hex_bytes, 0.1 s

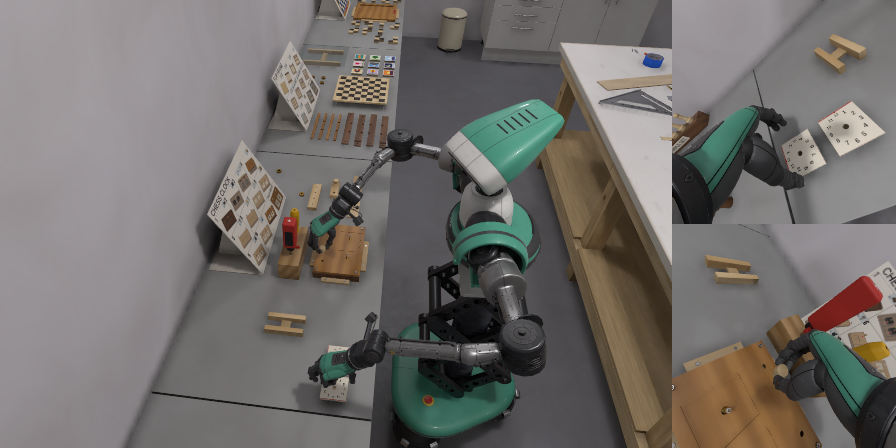R -38 1206 1183, -1 100 1, -92 0 -39, 14, tips 15 33 124, 24 61 125, 6 62 125, -10 42 56, -22 41 51. L 1 1212 695, 0 100 0, 99 0 -13, 84, tips 15 3 125, 24 -96 125, 6 -96 125, -10 -40 66, -21 -39 60. Base. Camera 2155, 0 68 73, 100 -1 0

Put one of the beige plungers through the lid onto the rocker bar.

83C82180D800800800FFE80080080080080080080080080080080080080080080080080080080080080021E800800800800800800800800800800800800800800800800800800
